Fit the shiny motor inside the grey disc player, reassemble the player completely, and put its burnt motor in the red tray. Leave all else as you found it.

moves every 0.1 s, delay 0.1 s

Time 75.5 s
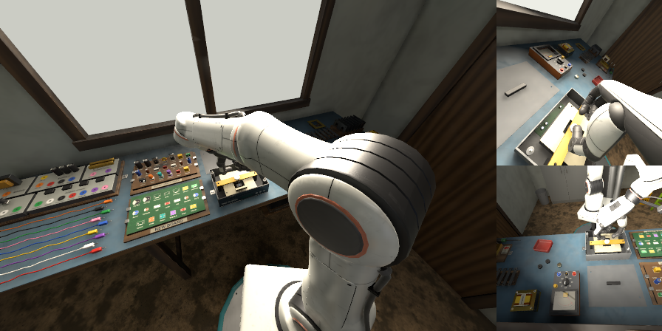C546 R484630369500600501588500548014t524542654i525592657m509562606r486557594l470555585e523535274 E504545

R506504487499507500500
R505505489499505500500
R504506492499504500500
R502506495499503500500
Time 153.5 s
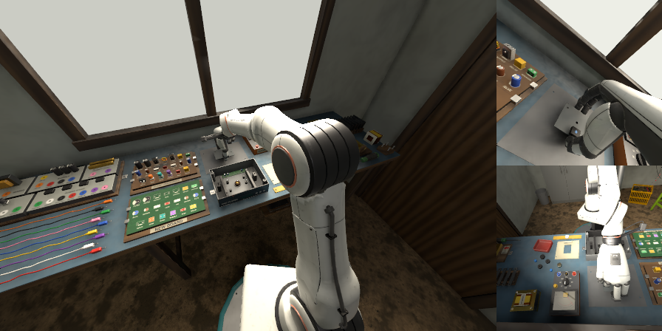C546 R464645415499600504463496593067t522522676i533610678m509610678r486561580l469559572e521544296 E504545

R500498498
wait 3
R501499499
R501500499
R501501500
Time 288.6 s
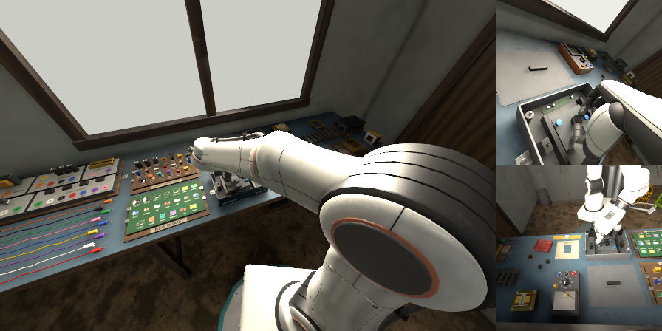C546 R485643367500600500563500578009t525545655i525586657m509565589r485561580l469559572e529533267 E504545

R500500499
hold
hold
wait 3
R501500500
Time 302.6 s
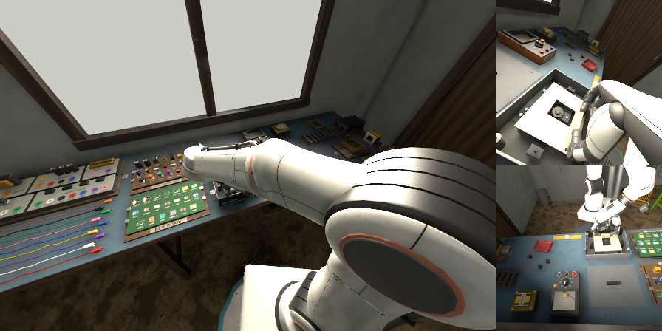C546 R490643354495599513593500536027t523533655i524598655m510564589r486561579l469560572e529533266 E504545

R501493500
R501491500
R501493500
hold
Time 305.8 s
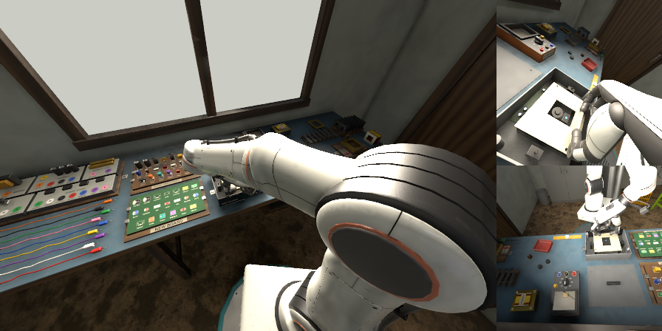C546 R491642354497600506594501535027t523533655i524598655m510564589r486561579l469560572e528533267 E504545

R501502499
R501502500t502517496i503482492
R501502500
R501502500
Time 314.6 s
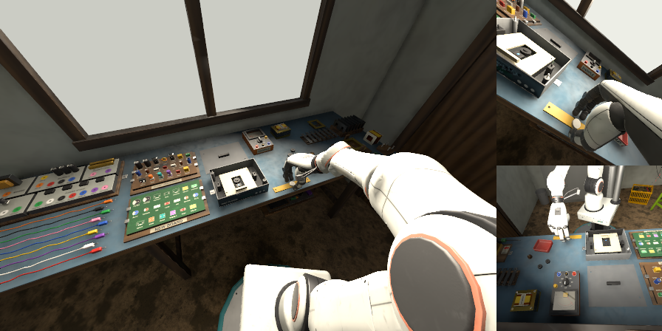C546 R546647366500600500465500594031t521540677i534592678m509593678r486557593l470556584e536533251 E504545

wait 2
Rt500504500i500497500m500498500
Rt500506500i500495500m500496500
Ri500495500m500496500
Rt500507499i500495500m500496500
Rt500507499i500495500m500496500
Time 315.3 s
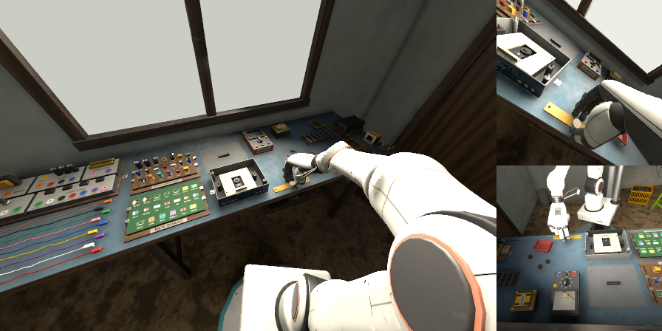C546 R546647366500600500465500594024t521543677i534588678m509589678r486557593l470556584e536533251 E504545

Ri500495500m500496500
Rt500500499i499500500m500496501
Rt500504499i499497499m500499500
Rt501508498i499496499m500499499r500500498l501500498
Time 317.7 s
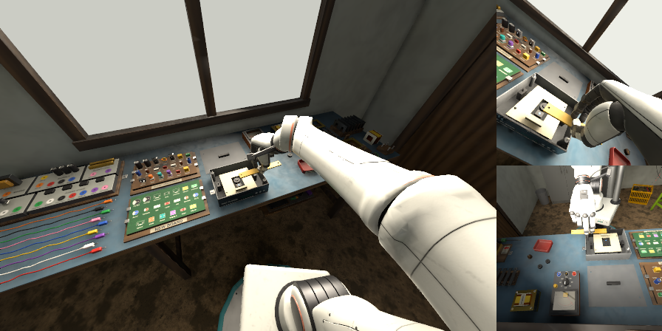C546 R506622367499600505466495594014t521549677i534582678m508586678r486561580l469559573e542535236 E504545

R461506499
R468511499501500502500
R475514500
R484516500
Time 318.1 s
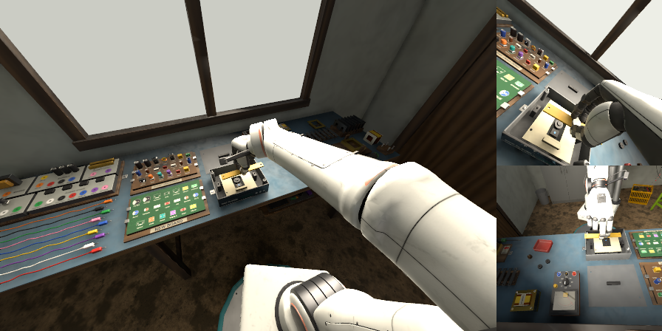C546 R489625367499600507465493593014t521549677i534582678m508586678r486561580l469559573e544534242 E504545

R492516500
R497514499
R500510499
R501505500
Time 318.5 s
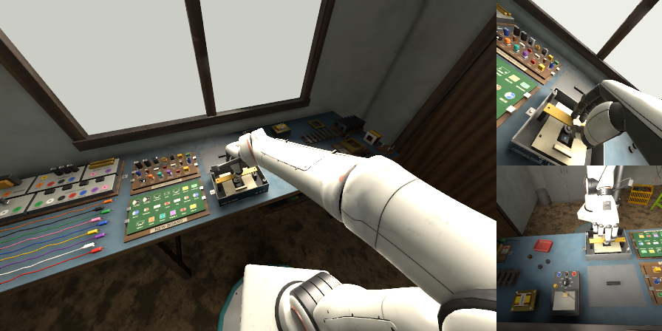C546 R484632367498600507465493593014t521549677i534582678m508586678r486561580l469559573e543533246 E504545

hold
hold
Rt501514496m500491496l500500499
hold
hold
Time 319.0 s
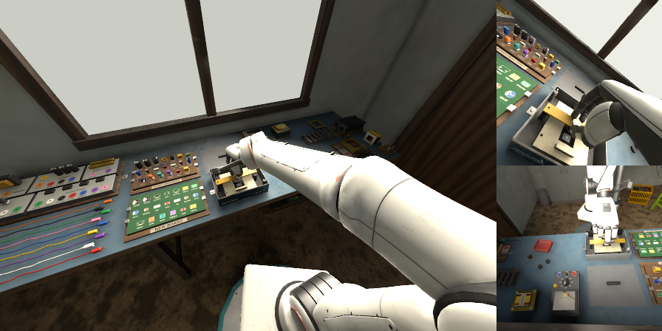C546 R484634367497600507465492593014t521549677i534582678m508586678r486561580l469559573e543533247 E504545

R502500499
R502500498500501501500
R502500498
R502501498500501500500
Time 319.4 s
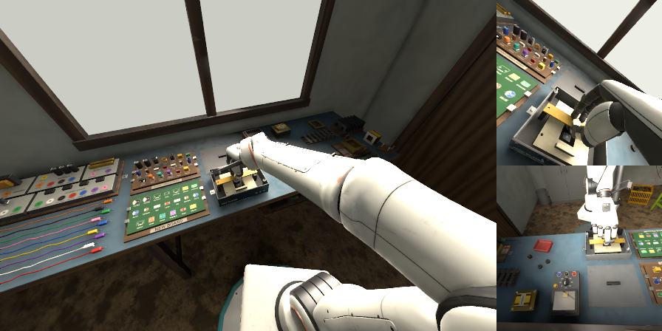C546 R484634366497600507466492594014t521549677i534582678m509586678r486561580l469559572e543533246 E504545

R501502499
R501502500
R501502500
R501499500
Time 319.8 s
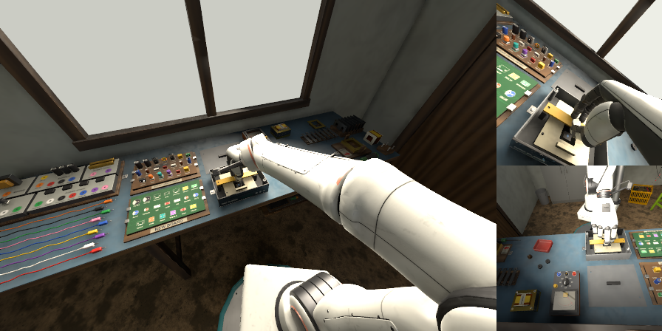C546 R485635366497600507467492594014t521549677i534582678m509586678r486561580l469559572e543533246 E504545

hold
hold
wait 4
R502500499
R503500499
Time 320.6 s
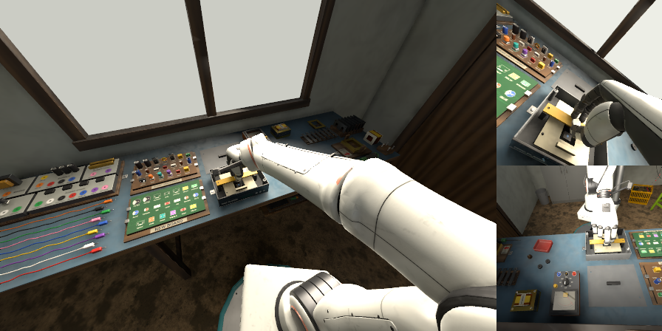C546 R485634366497600507466492594014t521549677i534582678m509586678r486561580l469559572e543533246 E504545

R503500500
R502501501
hold
R501500502
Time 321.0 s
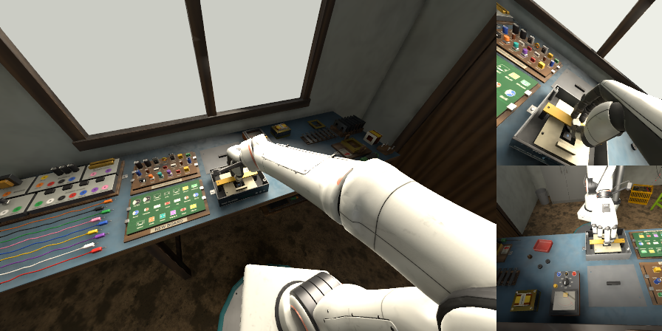C546 R485635366497600507466492594014t522549677i535582678m509585678r486561580l469559572e543533246 E504545

R500500501
R499500500
R499500498
R500500497t501512497i498494498m500493497
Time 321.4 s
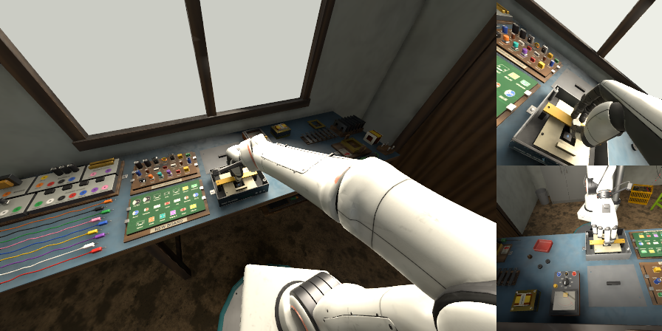C546 R484635366497600507467492594014t521548677i534582678m509585678r486561580l469559572e543533247 E504545

R501500497
R502500498
R504501499t501513496
R504501500t501514496i498492497m500491496
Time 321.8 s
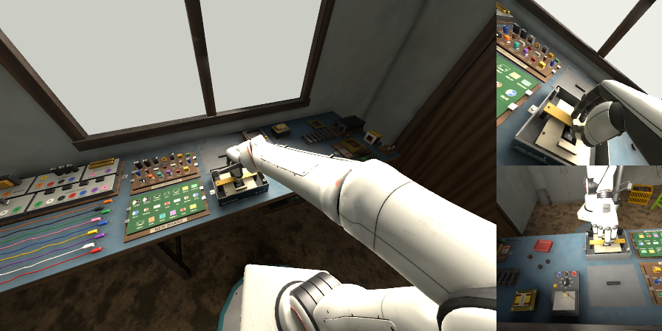C546 R484635366497600508466492594014t521549677i534583679m509586678r486561580l469559572e543533246 E504545

R503501501
R503501502
R502500502m499491496
R500500503
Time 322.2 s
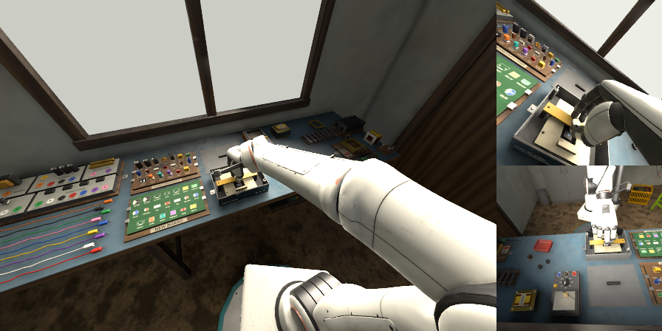C546 R485636366497600507466492594014t522549677i534583678m509585678r486561580l469559572e543533246 E504545

R499500502
R499499500
R499499498
R499500497
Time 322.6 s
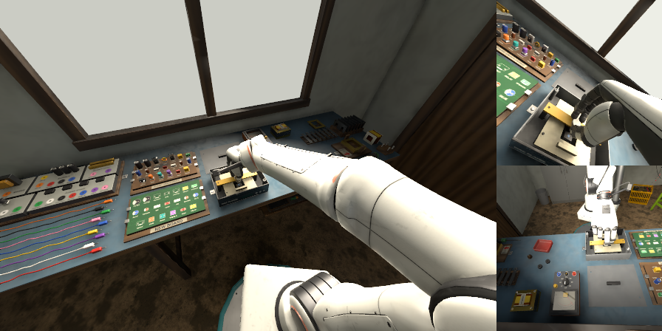C546 R484636366497600507467492594014t521548677i534582678m509585677r486561580l469559572e543533247 E504545

R501500498t500512496i499495498m500493497
R503500500t501510497i499496499m500494498
Rt501511497
R502500500m500493497
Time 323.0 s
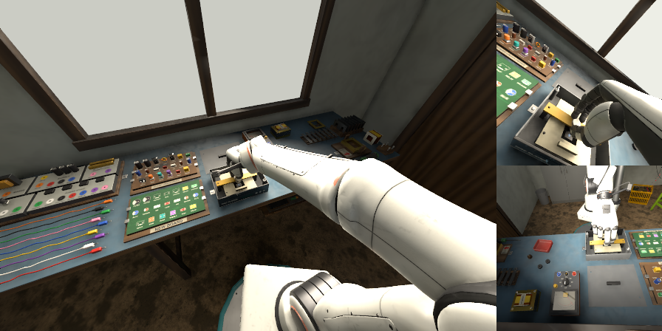C546 R484636366497600507466492594014t521548677i534583678m509585678r486561580l469559572e543533247 E504545

R501500500i499494498
hold
hold
Rt500510497i499495498m500494497
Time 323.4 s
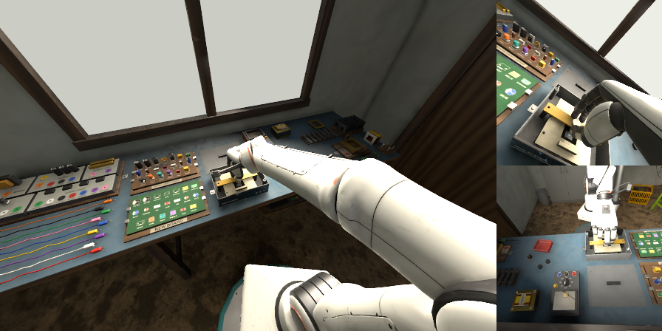C546 R485636366497600507467492594014t521548677i534583678m509585678r486561580l469559572e543533247 E504545

Rt500505499i499498500m500497499
R501499500t500499500i500501500m500500501
Ri500501500m500501500
R501497500t500499500i500502500m500502500
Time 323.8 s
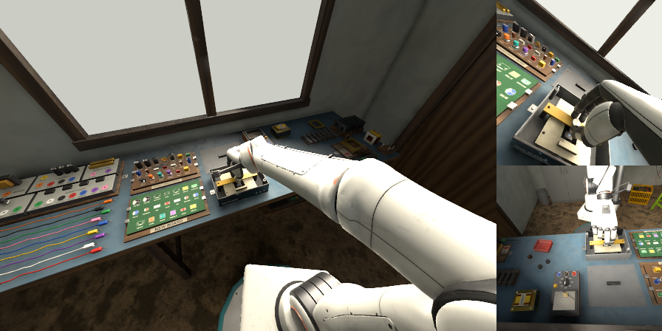C546 R485636366497600507467492594016t521547677i534583679m509586678r486561580l469559572e543533247 E504545

R501491500t500498500i500502500m500503500
R500485502t500497500i500503500m500503500
R496483512t500495500i500507500m500505500r500500504l500499502
R492485524499500500500m500503500r500499506l501497508
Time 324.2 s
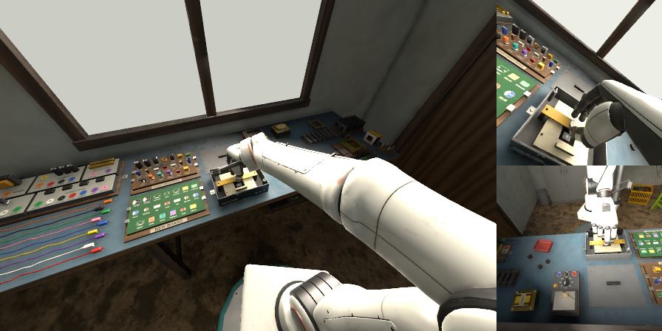C546 R485633367497600507467492594021t521545677i534586678m509589678r486561580l469559572e543533246 E504545

R488490536r500495507l501498505
R486494543498499500500r500497508l501498508
R485497546498499499500r500500505l501499506
R485499547499499499500r500501505
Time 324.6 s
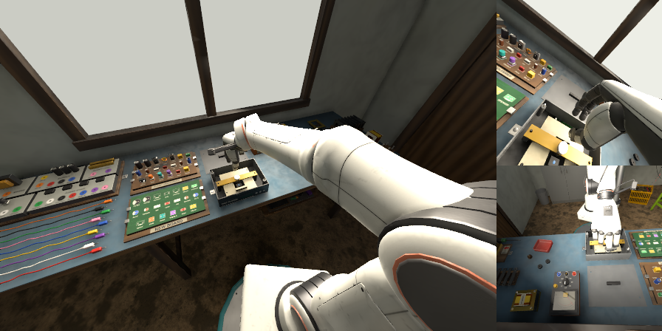C546 R479628381497600505466495594029t521541677i534592679m509592678r486557588l469556579e537532260 E504545

R485500548r500500503
R486502546500500500500l500500501
R487505542499500500500r500499501
R488509537
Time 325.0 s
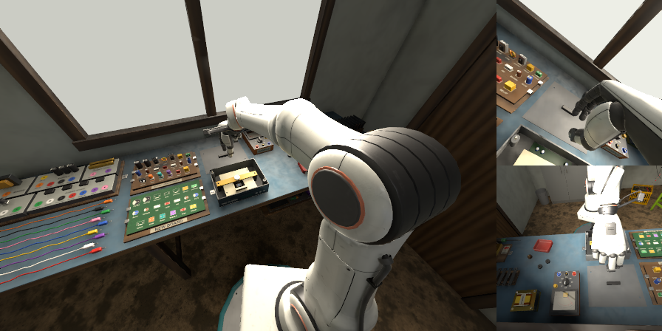C546 R473628402499600501465499594029t521541677i534592679m509592678r486558593l470556584e528536280 E504545

R491513529501500500500
R494516520501500500500
R497515510
R499512504501500501500
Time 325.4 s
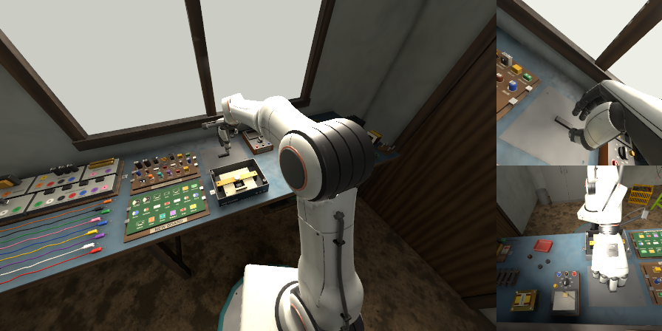C546 R468634415500600499464501593029t521541677i534592679m509592678r486557593l469556584e523542294 E504545

R500506500
hold
hold
hold
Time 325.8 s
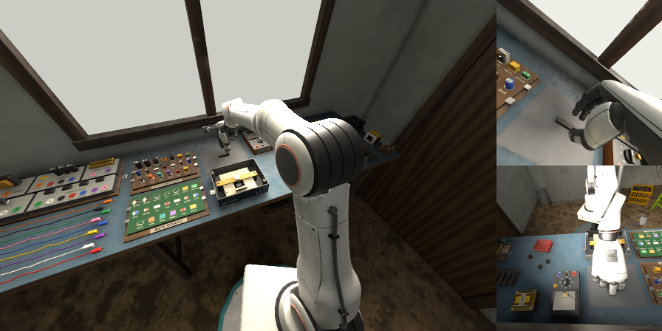C546 R468638416500600500464500593029t521541677i534592679m509592678r486557593l469556584e522543296 E504545

hold
R495504498t500502500i500498500m500498500
R491509497500499500500
R492512496m500499500
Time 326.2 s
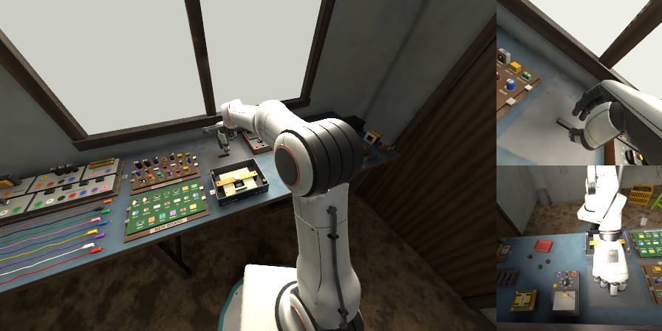C546 R466639416500600500464500593028t521542677i534591679m509591678r486557593l469556584e522543296 E504545

R495511497500499500500
R498510498
R500509499
R501507499
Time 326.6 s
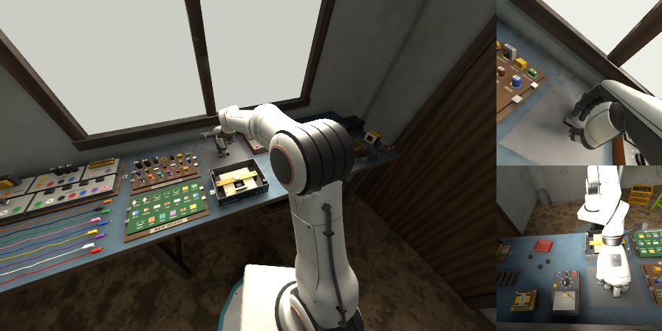C546 R464645415500600500463500593026t521543677i534590679m509590678r486557593l469556584e521544298 E504545

R501504499
hold
R501500499
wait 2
Rt500506500i500493500m500495500
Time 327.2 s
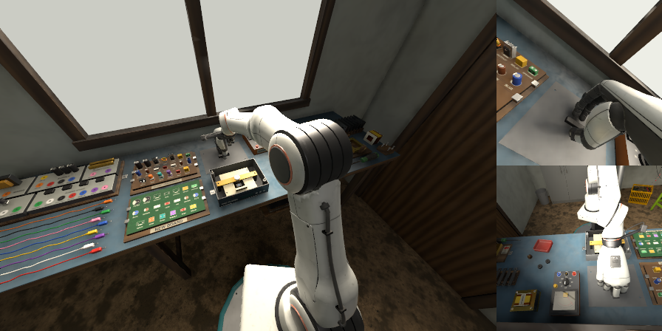C546 R464647415500600500463500593026t521543677i534590679m509590678r486557593l469556584e520545298 E504545

hold
Rt500506500i499493500m500494500
Rt500506499i499493499m500494499
Rt500507499i500493499m500494499
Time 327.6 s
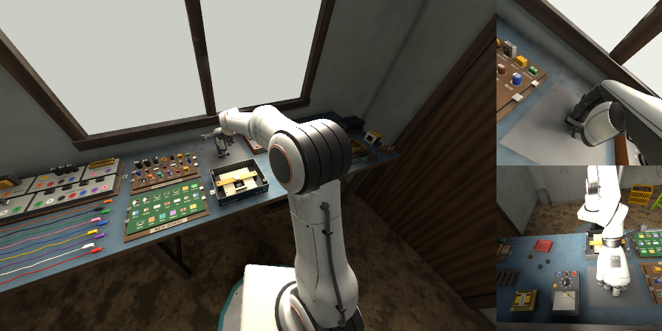C546 R464646415500600499463500593015t521548677i534583679m509584678r486557593l469556584e520545299 E504545

Rt500502499i500498499m500495500
Rt500503499i500498499m500501500
Rt501512497i498494498m500497498r500500499l501500499
Rt502521494i498490497m499493496r500500496l501501496
Rt503527490i497487495m499489495
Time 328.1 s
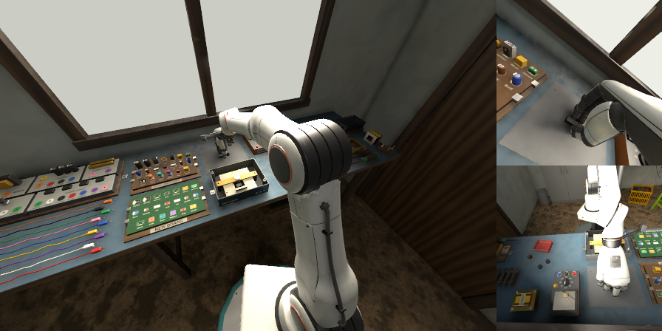C546 R464647415500600499463500593011t521549677i534580678m509581678r486557593l470556584e520545299 E504545

Rt503526491i497486495r500500496l501501496
Rr500500496l501501497
Rm500489495r500500496l501501497
Rr500501496l500501497
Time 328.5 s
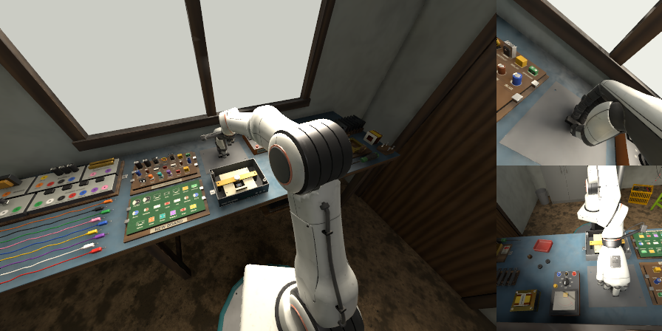C546 R464647415500600500463500593008t521551677i533580678m509580677r486557588l470557579e520545299 E504545

Rr500501496l500501497
R501496499
R502489499r499501496l500501497
R502479498
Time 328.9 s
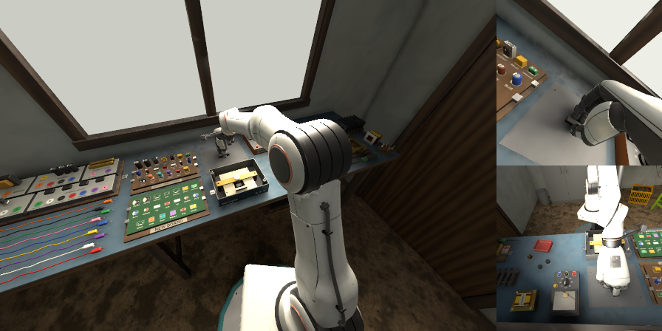C546 R464646415500600499463501593008t521551677i533580678m510580677r486558583l470558575e520545298 E504545

R502469496
R505464489r500502499l500501499
R509461480
R514466469
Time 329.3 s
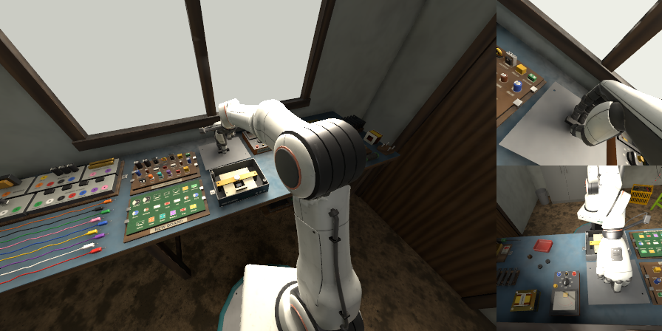C546 R465636413500600500463500593008t521551677i533580678m510580677r486559580l469559573e523542293 E504545

R518475460r499502499
R521485454
R522493453499501500500
R521498455
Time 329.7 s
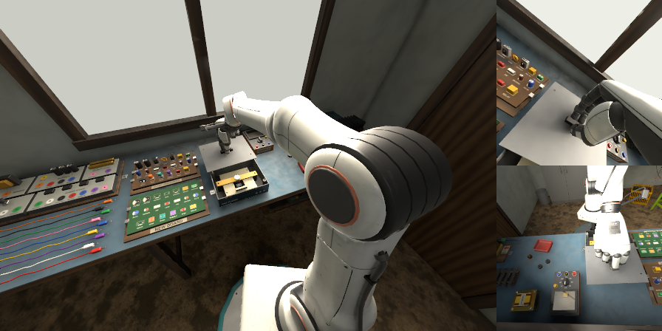C546 R472625397499600501463499593008t521551677i533580678m510580677r485561580l469560573e530535276 E504545

R520499457
R518500462
R515501468498500500500
R513502473
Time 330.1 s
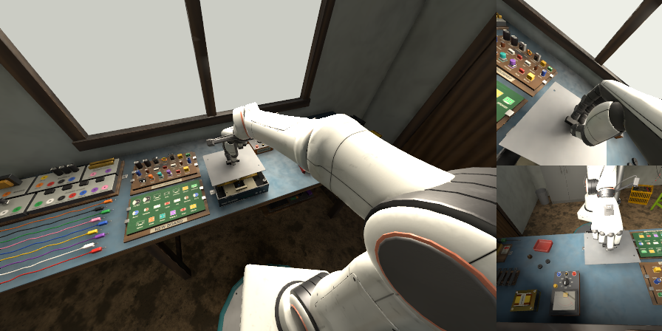C546 R480625379499600501464499593008t521551677i533580678m510580677r485561579l469560572e537532258 E504545

R511503477
R508505483
R505506489
R503504494
